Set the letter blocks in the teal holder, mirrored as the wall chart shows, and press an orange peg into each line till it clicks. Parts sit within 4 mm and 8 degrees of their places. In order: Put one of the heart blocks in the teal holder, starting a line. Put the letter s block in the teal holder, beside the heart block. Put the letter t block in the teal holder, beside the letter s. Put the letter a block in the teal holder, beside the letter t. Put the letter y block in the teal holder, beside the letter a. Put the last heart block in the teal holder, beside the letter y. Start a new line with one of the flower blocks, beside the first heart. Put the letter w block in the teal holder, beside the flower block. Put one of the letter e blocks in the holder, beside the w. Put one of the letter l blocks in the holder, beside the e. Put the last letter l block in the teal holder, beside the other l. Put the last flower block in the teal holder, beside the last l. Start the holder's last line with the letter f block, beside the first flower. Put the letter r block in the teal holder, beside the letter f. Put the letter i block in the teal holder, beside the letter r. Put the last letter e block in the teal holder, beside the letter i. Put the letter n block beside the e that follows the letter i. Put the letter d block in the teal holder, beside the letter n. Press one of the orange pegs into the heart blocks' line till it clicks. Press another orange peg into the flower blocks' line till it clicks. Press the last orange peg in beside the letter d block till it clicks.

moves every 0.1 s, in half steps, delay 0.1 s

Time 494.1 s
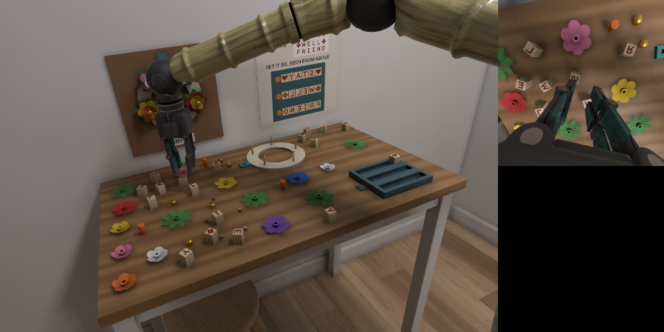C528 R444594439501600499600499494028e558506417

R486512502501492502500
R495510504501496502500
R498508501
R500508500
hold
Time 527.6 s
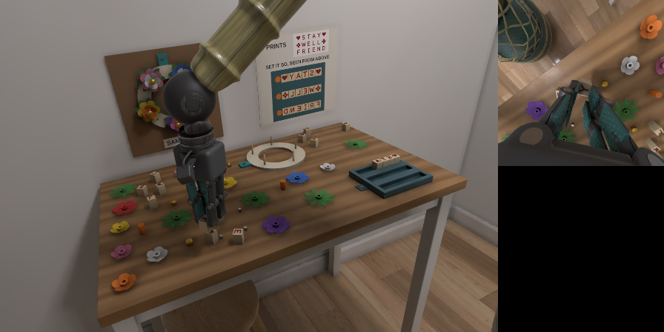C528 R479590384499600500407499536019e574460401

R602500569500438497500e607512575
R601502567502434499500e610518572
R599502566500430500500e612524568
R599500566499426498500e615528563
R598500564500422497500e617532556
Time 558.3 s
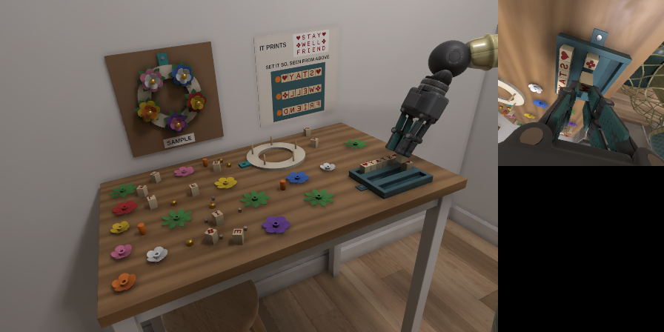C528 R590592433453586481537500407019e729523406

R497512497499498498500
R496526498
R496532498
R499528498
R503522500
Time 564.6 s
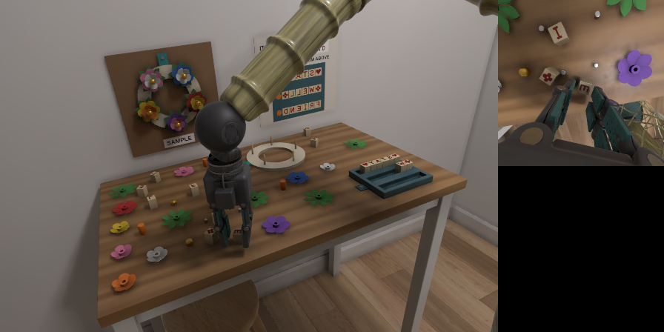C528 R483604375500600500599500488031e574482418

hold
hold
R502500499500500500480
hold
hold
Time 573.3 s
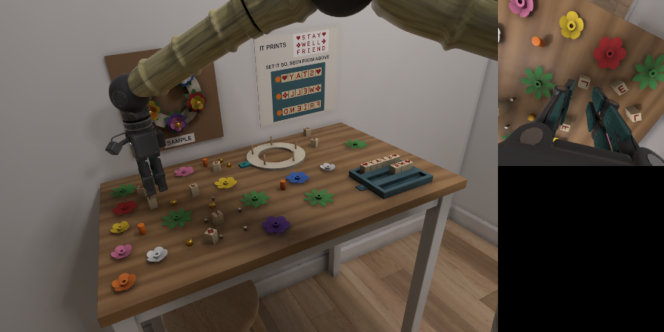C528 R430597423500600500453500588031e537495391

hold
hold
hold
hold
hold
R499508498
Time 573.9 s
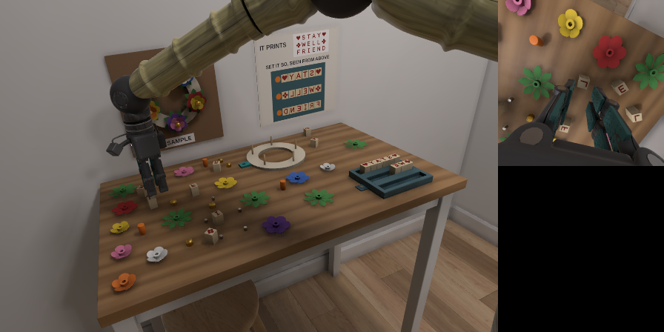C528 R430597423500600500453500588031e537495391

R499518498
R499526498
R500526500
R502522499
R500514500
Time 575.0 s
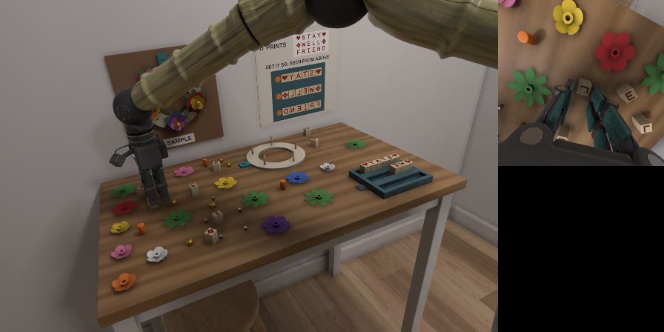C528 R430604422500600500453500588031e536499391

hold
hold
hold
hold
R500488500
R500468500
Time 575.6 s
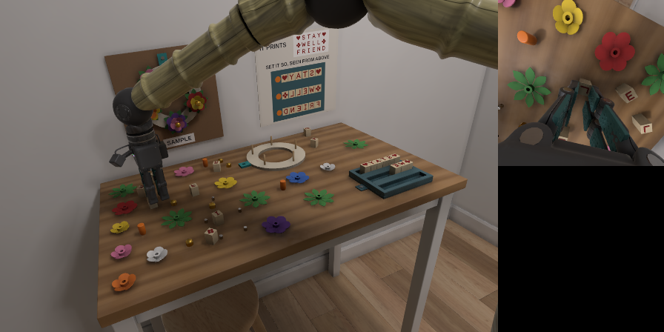C528 R430603422500600500453500588019e536498391

R511450501500496500500
R533440501500488500500e536444512
R563446507500478500500e559428526
R594464513500468500500e579422538
R612484513499460498500e591430546
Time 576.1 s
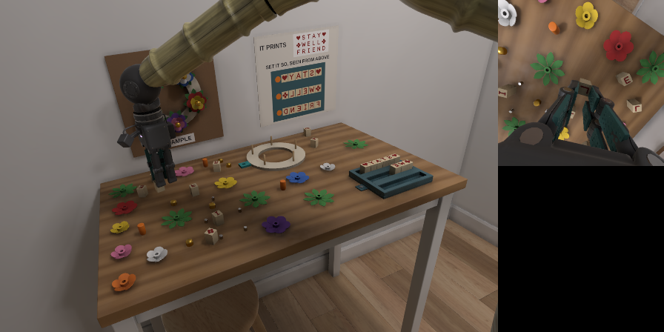C528 R445591424499600501437499578019e548482396

R620494512499454498500e596440550
R620500512499448498500e598452551
R617500512497442497500e599464550
R617500512497436497500e603472552
R617500512499432498500e606478552
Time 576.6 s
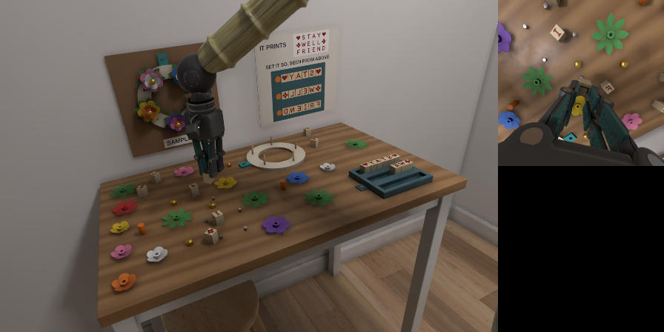C528 R473590427500600501409499541019e574469409

R616500510499428498500e609484549
R614500509499426498500e611494548
R613502507499424498500e614500546
R614500506499422498500e616502541
R612500503500422497500e615508537
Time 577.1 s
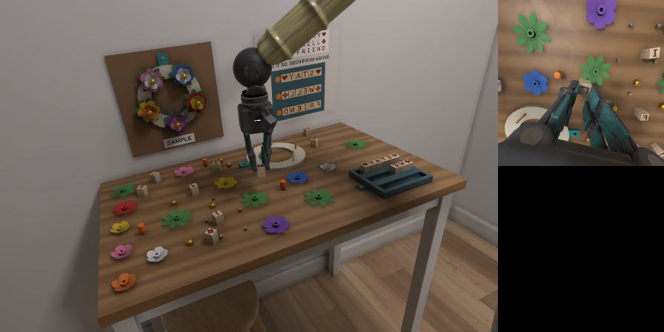C528 R507590430499600500406499467019e605466421

R613500501500420497500e618514534
R615502500500420497500e622516528
R617500499499422498500e626518522
R618500498499424498500e628522516
R618500498500426497500e628524510
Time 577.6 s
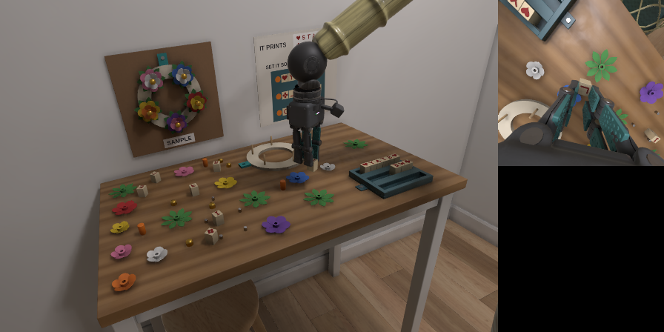C528 R535590429499600500446500416019e638471428

R621502498500428497500e630528503
R621502498500432497500e634530495
R614502496500438497500e629534489
R604502496500442497500
R590504498500448497500
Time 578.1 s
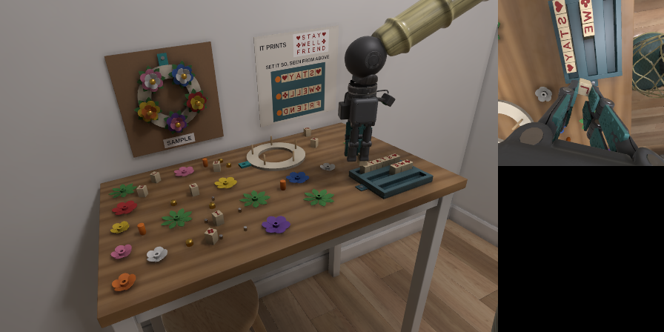C528 R566590429499600501505501400019e674479426

R573508496499454498500
R554510496500462497500
R534514497500468497500e539526496
R517512499500478497500e520520502
R507510499e507508502
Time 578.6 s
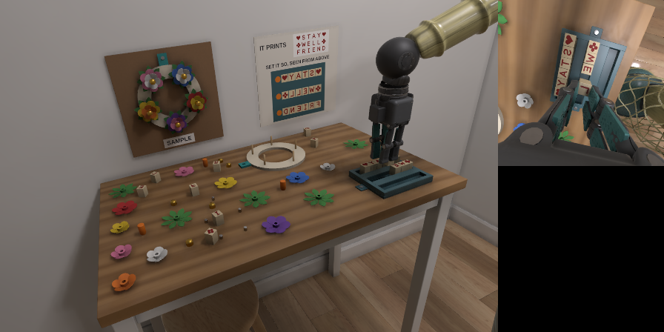C528 R578593428500600500537500407019e688486424

R502506499e498500501
hold
hold
hold
R500512500
R500524500
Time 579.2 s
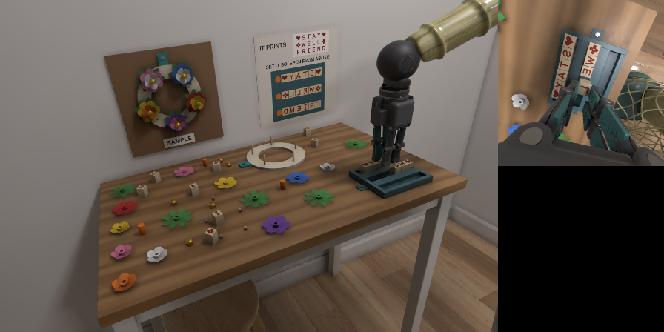C528 R579594428500600500538500407019e688486424

R500530500
R500528500
R500522500
R504518502
R504512502
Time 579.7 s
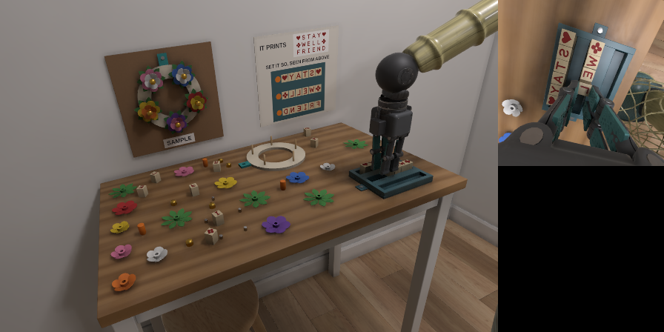C528 R579602428500600500538500407019e686488426

R502508499
R499504498
hold
hold
R500500500500500500500
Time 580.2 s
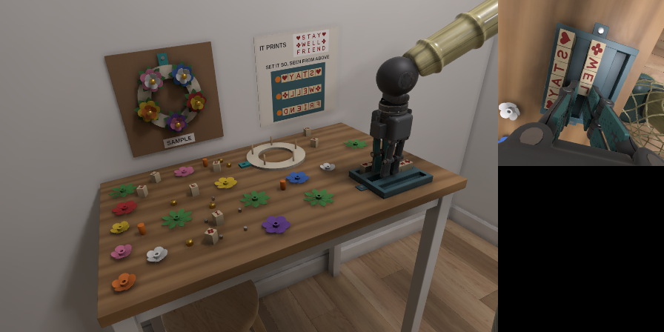C528 R580603428500600501538501407019e685488426

hold
hold
hold
R499500498500500500512
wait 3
R500498500
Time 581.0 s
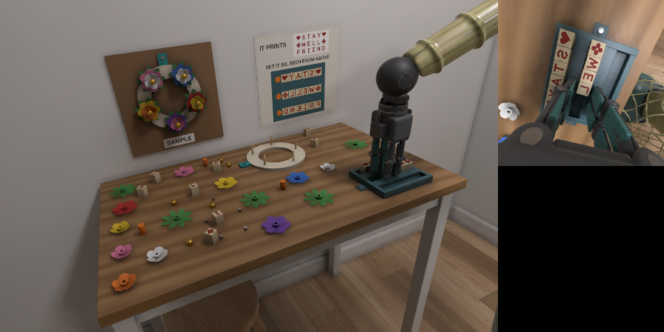C528 R579603428500600501538501407031e685488426

R500484500
R496464501498500501500
R471452503497504503500
R440454509498506504500e457476508
R404466516498510504500e421476521
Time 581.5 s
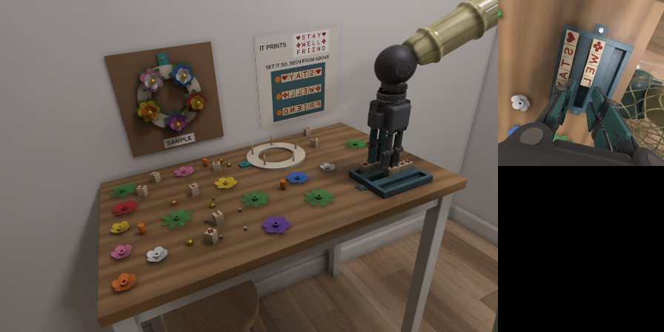C528 R571593430498600499535500406031e682484426

R382484518498512507500e397480529
R373494520498512507500e387486530
R372498521498514510500e390494527
R372498521497518513500e396502522
R375498522497518513500e400504518
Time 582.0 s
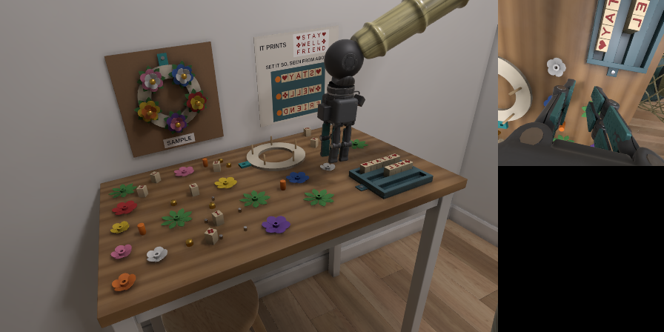C528 R540591435492600498523500403031e653481433

R373498523499518514500e402508514
R373500523499520514500e405510512
R373498523499522514500e404512507
R375498522502522514500e409512503
R375498522502522514500e409514501
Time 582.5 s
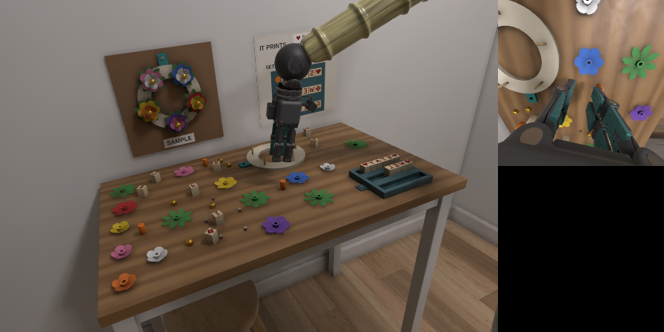C528 R503591441480598499503500400031e626483435

R373498523501524517500e408514496
R373498523503524516500e407514492
R376498523503522516500e406516487
R374498524503522516500e405518483
R376498523504522515500e404518479
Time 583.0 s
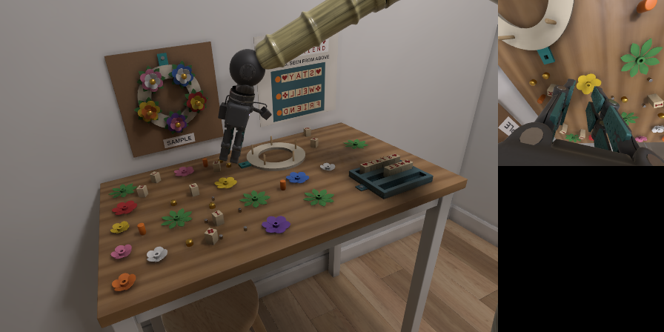C528 R473591446469595504484499401031e600488432

R375498522504522515500e400520474
R376498520506522513500e400526471
R375498522506522513500
R379498523505520512500
R386500523506518510500
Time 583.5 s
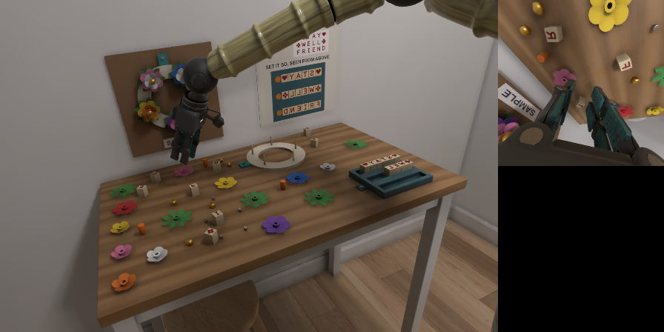C528 R436590452461591514464499407031e573497424

R399502520506516510500
R415506517506514510500e429540465
R433512514505512509500e444538471
R456516510505512506500e459526477
R477516506505510506500
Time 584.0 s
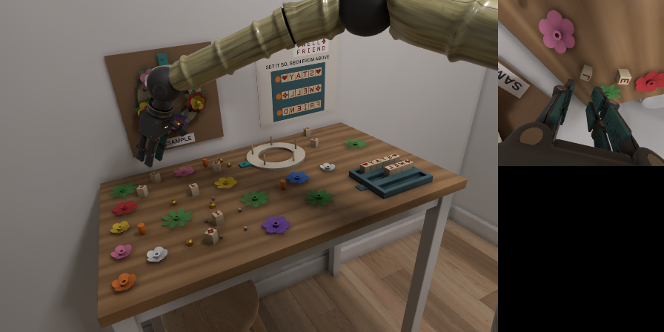C528 R418592455457588521454499411031e554507415

R491512505
R500510503
hold
R500502500
hold
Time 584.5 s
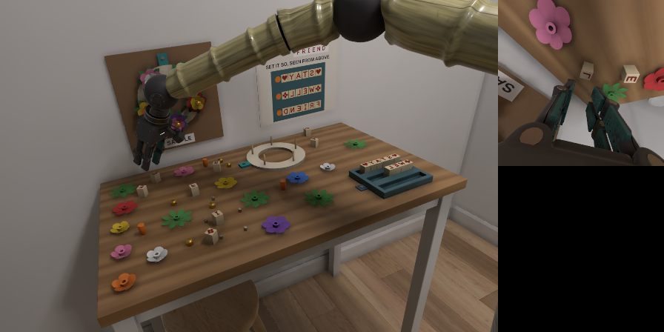C528 R417595455456587524452500412031e553508414

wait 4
R503500500
hold
hold
hold
R502510499500502500500
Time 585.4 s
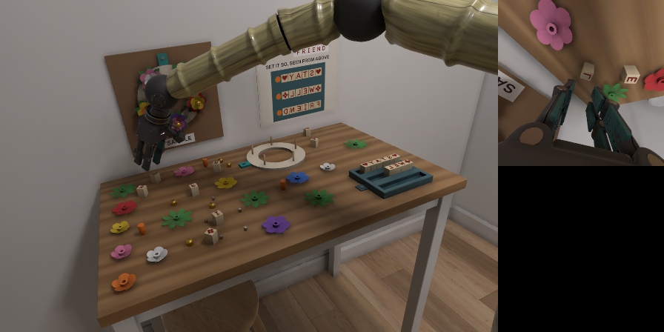C528 R417595456456587524452500412031e553508414

R504522499
R502530499
R500528500
R500522500
R502514499
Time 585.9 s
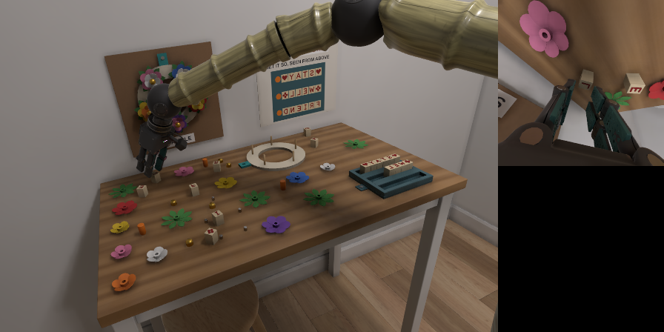C528 R417602456456587524451500413031e552510414

hold
hold
hold
R500500500500500500480
hold
hold
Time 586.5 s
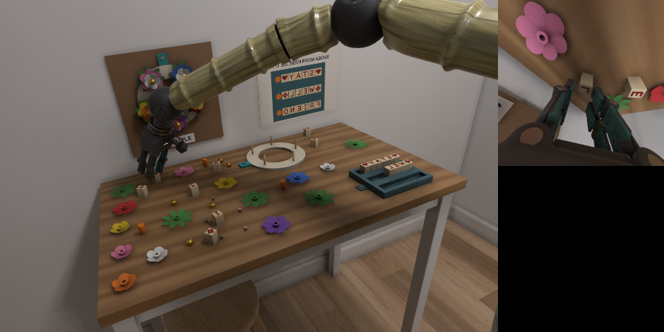C528 R417602455456587524451500413026e552511414

hold
hold
hold
R500488500
R500468500
R512448498500498500500e521466506
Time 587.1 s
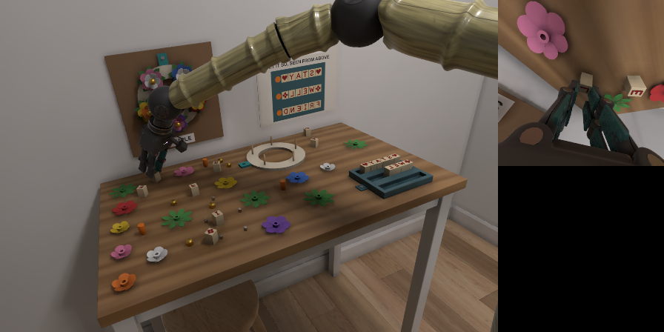C528 R417599456456587524451500413019e553509414

R533436493500496500500e540448516
R563444489500494500500e569432526
R595466483500490500500e592426535
R617486478499488498500e607428538
R625496478499486498500
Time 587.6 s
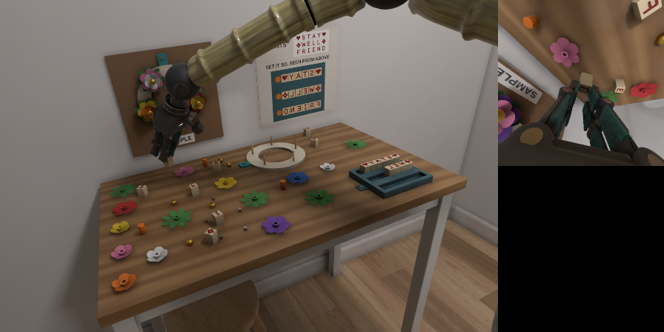C528 R437588452454586522457501410019e572490421

R624500477499484498500
R626500476497482497500e616462533
R626500476497480497500e620476535
R624502477497480500500e621484532
R624502477499478498500e625490528
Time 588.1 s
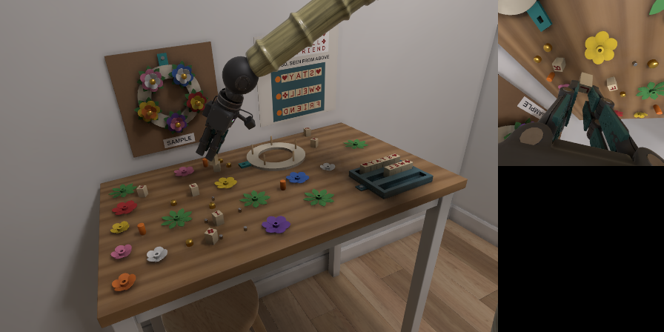C528 R470588446451586514473500404019e603479428

R623502475499478498500e627500527
R624500477499476498500e633508524
R626502476499476498500e637518521
R626502476499476498500e641526515
R626502476499476498500e641534510
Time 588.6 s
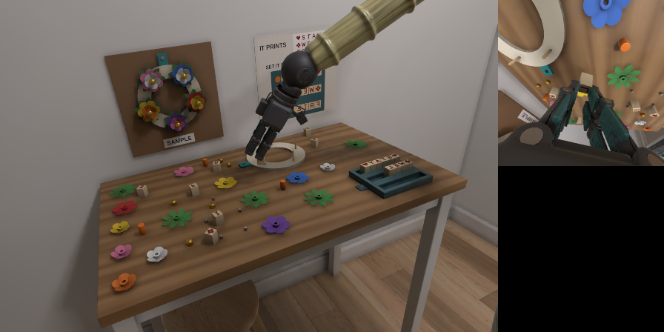C528 R504588440449586504493501400019e638480433

R623500475499476498500e642540504
R626500476499476498500e645544496
R627500477499476498500e643548487
R624502477499478498500e641552478
R626504476497478497500e639558470
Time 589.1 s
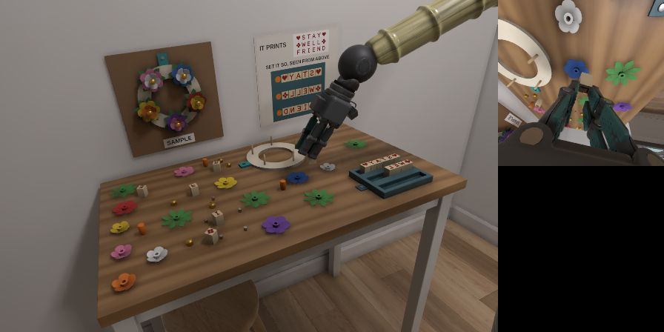C528 R537588434450586494514501401019e677491431

R626502476497480497500e638560460
R618502476499480498500e629562455
R607502478499482498500e614560452
R590504482499484498500e595556454
R572508486500486497500
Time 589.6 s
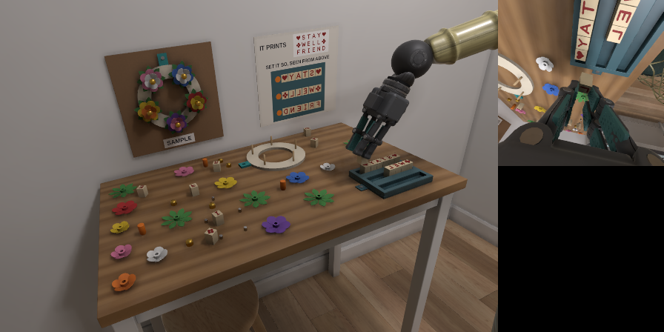C528 R567588428451586485530501405019e710507419

R553512489500488497500
R535514495499490498500
R517514496499492498500
R507512499
hold
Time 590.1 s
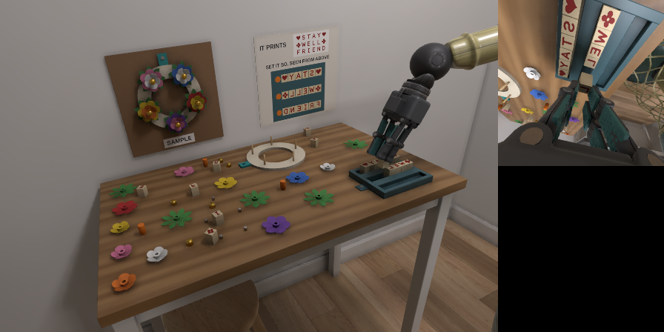C528 R576591427453586481538500407019e717513415

hold
R499500498
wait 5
R497498500
hold
hold
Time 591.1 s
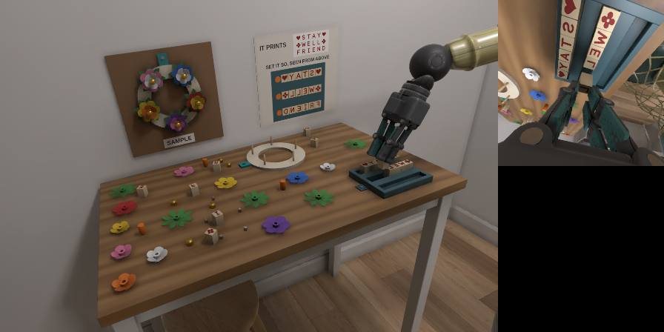C528 R575592427454587481538500407019e717513415

hold
R500514500
R500526500497500500500
R500530500
R502528499
R503524500
